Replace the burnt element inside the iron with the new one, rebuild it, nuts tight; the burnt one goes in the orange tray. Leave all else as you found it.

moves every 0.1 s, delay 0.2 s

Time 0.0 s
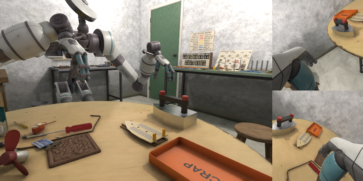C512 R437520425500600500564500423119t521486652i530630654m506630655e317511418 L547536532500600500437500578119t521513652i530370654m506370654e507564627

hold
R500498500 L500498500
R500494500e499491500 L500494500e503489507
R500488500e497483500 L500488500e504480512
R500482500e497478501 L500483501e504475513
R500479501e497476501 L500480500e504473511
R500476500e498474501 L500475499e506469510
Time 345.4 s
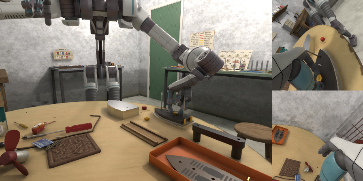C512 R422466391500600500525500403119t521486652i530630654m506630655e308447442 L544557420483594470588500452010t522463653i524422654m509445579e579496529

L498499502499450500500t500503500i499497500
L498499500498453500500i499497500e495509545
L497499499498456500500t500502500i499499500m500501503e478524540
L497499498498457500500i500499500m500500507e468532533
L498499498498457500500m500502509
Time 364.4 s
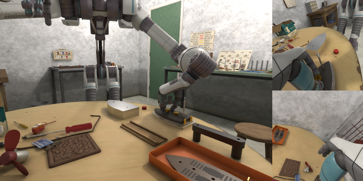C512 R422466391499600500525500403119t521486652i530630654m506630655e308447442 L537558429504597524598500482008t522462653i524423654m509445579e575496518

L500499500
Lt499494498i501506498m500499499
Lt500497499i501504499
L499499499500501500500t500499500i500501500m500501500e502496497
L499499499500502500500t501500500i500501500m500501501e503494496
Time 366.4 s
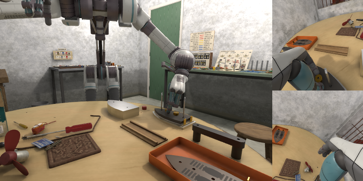C512 R422466391500600500525500403119t521486652i530630654m506630655e308447442 L538558429474596502503499600012t521465653i523419655m509446592e580497565

L501500501499487499500t501497499i501504499m500500499
L501500500t501493498i501509498m500501496
Lt501490497i501510497
L499501499500512500500m500500496
L499501498500528500500t501489497i502510497m500500496
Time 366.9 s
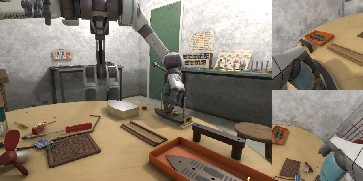C512 R422466391500600500525500403119t521486652i530630654m506630655e308447442 L538557430475596492471500596008t522462653i524423655m509446590e567508573

L501500497501537500500m500500496e542461474
L501500497501538501500m500500496
L500500497500538501500m500500496
L500500497500538501500
L499500497501542501500m500500496e499502457
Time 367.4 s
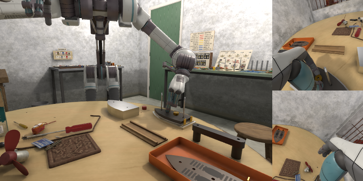C512 R422466391499600500525500403119t521486652i530630654m506630655e308447442 L538558429476597507526500597007t522461653i524423655m509446584e582495563

L498500497501546501500
L497500497501550501500
L496500497501555501500m500498498
L495500498502559501500
L495500499502560500500
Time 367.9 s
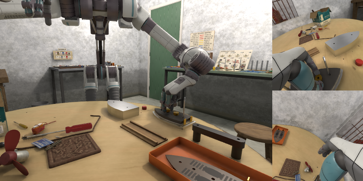C512 R422466391499600500525500403119t521486652i530630654m506630655e308447442 L538558429489597522589500545007t522461653i524423655m509446580e582494539

L496499499501551499500t500494499i500506499
L498499500501530499500t500499500i500501500m500501501
L499499500502511499500t499500500i500499500
L499500500501504500500t499501500
L500500499501493500500i500499500
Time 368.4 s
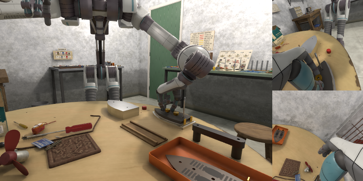C512 R421466391500600500525500403119t521486652i530630654m506630655e308447442 L537557429508597524594500466009t522462653i524421655m509445579e574492511

L502500499501469499500t500501500
L503501500500449499500t500504500i500496500e518505551
L505501503499442500500t500504499
L505499503498442501500t500504499
L504499503498446501500t500501500m500501504
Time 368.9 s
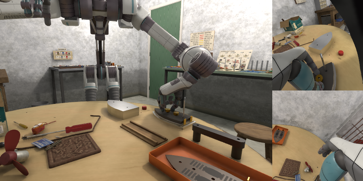C512 R421466391500600500525500403119t521486652i530630654m506630655e308447442 L537558428497596527599499516013t522465653i524419655m509445579e577494520

L503500503499450500500i499499500m500500507
L502500502499455500500m500501509
L501499502498460500500m499500508
L500500504498462500500i500501500m499500507
L499500504498463500500t500496500i500505500
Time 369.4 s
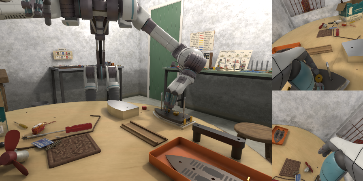C512 R421466391500600500525500403119t521486652i530630654m506630655e308447442 L538558429477596514546498589016t522467653i523416655m509446587e585493552

L499500503498463500500t500493500i501508500e478522532
L498500503499463499500t500495500i501505500
L499500503499471499500t500499500i501506500
L500500501499485499500t501498499i500504499
Lt501494498i501508497m500500497
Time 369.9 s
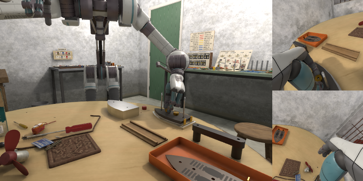C512 R422466391500600500525500403119t521486652i530630654m506630655e308447442 L538557430473596495480499598010t521463653i524421655m508446593e577500569

Lt501491498i501510497m501501496
Lt501493499i501507498
L500500500500509499500m500500496
L500500499500524499500t501492498i501508498m500500496
L500500498501534500500i501510498m500500496e538462475
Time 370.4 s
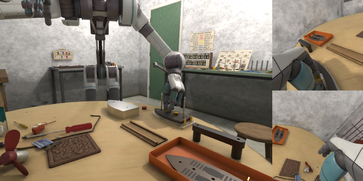C512 R422466391500600500525500403119t521486652i530630654m506630655e308447442 L538558430475596493475500597008t522463653i524422655m509447589e572505572

L501500497501537501500t500491498i501511497m500500496
L501500497500537501500t499490498i501511497m500500496
L501499497500536501500m500500496e508491468
L500499497500538501500t499489497m500500496
L499500497501543501500
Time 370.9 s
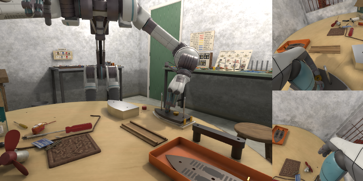C512 R422466391499600500525500403119t521486652i530630654m506630655e308447442 L537558429477597509536500593007t523462653i524423655m509446583e587490559

L499500497501547501500m500499498
L498500497501552501500
L496499497501556500500
L496499498501559500500
L496499499501558500500t498492498i502510498m500499500
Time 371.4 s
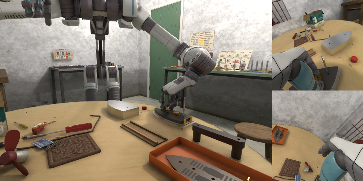C512 R422466391499600500525500403119t521486652i530630654m506630655e308447442 L537558429491597523594500534007t523462653i523423655m509445579e583492534

L497499499502540500500t499497499i500504499
L498499499502518499500t501500500i500499500m500501500
L499499500501506499500t501500500m500501500
Lt500501500i500499500
L501500499500482500500i500499500
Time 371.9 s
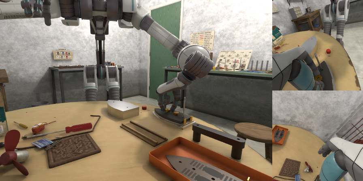C512 R421466391500600500525500403119t521486652i530630654m506630655e308447442 L537557429509597524594500465009t523463653i523422655m509445579e575491510

L502501499500457500500t500502500i500498500
L505501501500444500500t499504500i499495500m500500502e520503559
L505500502499441500500t499505500m500500507e522499567
L505499502499443500500t499503500m500500507
L503500503498447501500t499500500m500500506
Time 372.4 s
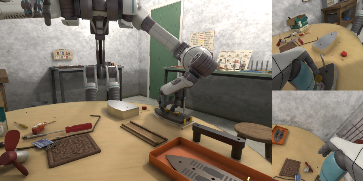C512 R422466391500600500525500403119t521486652i530630654m506630655e308447442 L537558428494596526597499526015t523467653i523418655m509446580e580492523

L502499502498453501500
L502499503498459500500m500500503
L501499503498463500500m500500503
L500500503498465500500t500497500i501504500m499500506
L500500503499465500500t500494500i501507500
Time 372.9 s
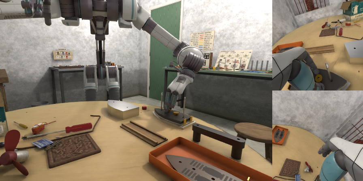C512 R422466391500600500525500403119t521486652i530630654m506630655e308447442 L538558429477597512541498591017t522468653i523416655m509446588e587489553

L499500503499465500500e478524529
L498500503499465499500t500495500i501507500
L499500502499473499500t500499499i500503499
L501500501499486499500t500496499i501507498m500500498
L501501501499495499500t500492498i501510497m501501496
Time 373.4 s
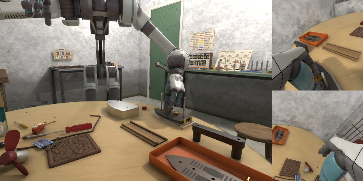C512 R422466391500600500525500403119t521486652i530630654m506630655e308447442 L538558430474596495479499598009t522462654i524421656m508446593e579498569

L500501501500498499500t501490497i502512496
L500500500500508499500m500500496
L500500498500523500500t501490498m500500496
L500500497501533500500m500500496
L501500498501535501500m500500496e530466472
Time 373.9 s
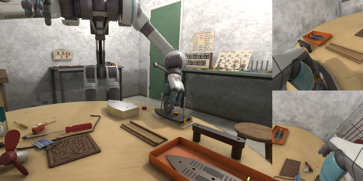C512 R422466391500600500525500403119t521486652i530630654m506630655e308447442 L538558430475597495480500598006t522461653i524423655m509446588e576501571

L501500498500535501500
L500500498500535501500t500490497i501511497m500500496
L500500497500536501500
L499500497501539501500m500500496
L499500497501543501500
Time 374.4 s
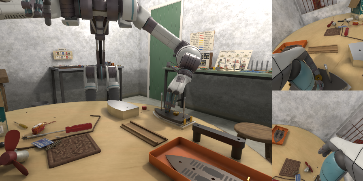C512 R421466391499600500525500403119t521486652i530630654m506630655e308447442 L538558429478597511543499590006t522461653i523423655m509446582e589486556

L498500497501548501500i502512497m500499498
L497500497501554501500
L496500498501558500500
L496499499501560500500
L496499499502551500500
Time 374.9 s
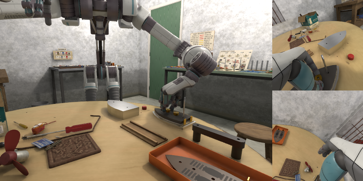C512 R422466391499600500525500403119t521486652i530630654m506630655e308447442 L537558429494597524597500524007t522461653i524423655m509445579e584490530

L498499499502528500500
hold
hold
hold
hold
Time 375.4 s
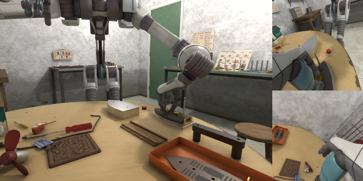C512 R422466391500600500525500403119t521486652i530630654m506630655e308447442 L537557429508597524594501467007t522462653i524423655m509445579e576490510

hold
L500499499
hold
hold
hold
L500499499500502499500t500492498i501510497m500499500
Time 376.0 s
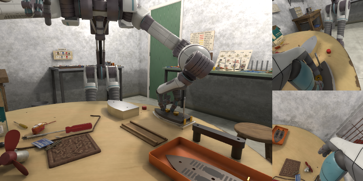C512 R422466391500600500525500403119t521486652i530630654m506630655e308447442 L537557429508597524594501467007t522461653i524423655m509445579e576490509

L500499499500503499500t500497499i500504499
L500499499500503500500t500501500i501500500m500501500
L500500499500499500500i500499500m500501500
L501500499500477500500t500501500
L503501500500454500500t500501500
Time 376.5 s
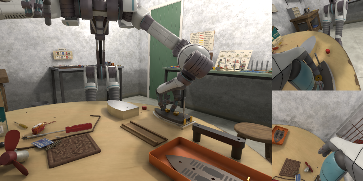C512 R422466391500600500525500403119t521486652i530630654m506630655e308447442 L537557428509597524593500464009t522462653i524421655m509445579e576489508

L505501502499443500500t500502500i500498500e522501562
L505500503499441500500t500505500i499494500m500500502
L504499503498445500500t500505500i499495500m500501508
L503500504498450501500t500503500m500502509
L502500503498455501500m500501509
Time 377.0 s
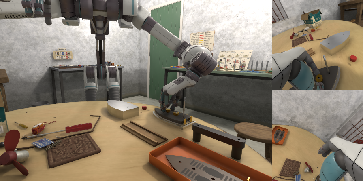C512 R422466391500600500525500403119t521486652i530630654m506630655e308447442 L538557428489596524587498549015t522466653i523418655m509446580e584490531

L501500503498460500500t500499500m500499505
L500500503499464500500m500498504
L500500503499466500500t500498500i501503500m500498503
L499501503498467500500t500495500i501507500
L498500503498467500500t500492500
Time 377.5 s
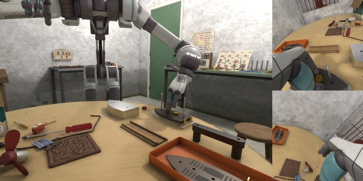C512 R422466391500600500525500403119t521486652i530630654m506630655e308447442 L538557429476597509529498596017t522468653i523416655m509446591e589486556

L498500503499466500500t500491500i501506500
L499500502499473499500t500501500i500502499
L500500501499485499500t501498499i500506498m500501499
L500501500500494499500t502494498i501510497m500501496
L500501500500497499500t502490497i502512497
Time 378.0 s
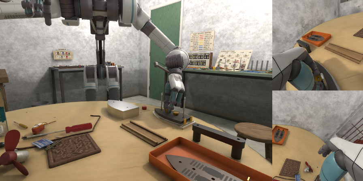C512 R421466391500600500525500403119t521486652i530630654m506630655e308447442 L538557430474596494475500597010t521464654i524421655m509445593e580496569

L499501500500506500500m500500496
L499501499500521500500t501490497m500500496
L500500498501532500500t501491498m500500496
L501500498501535500500m500500496
L501501498500534501500m500500496e517479473
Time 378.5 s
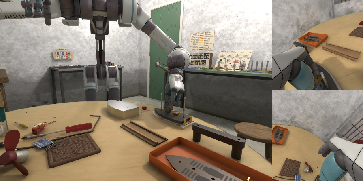C512 R422466391500600500525500403119t521486652i530630654m506630655e308447442 L538558429475597498491500600007t521462652i524423655m509446587e582494567

L501500498500533501500
L500500498500534501500m500500496
L499501497501537501500
L499501497501542501500
L498500497501546501500m500498498
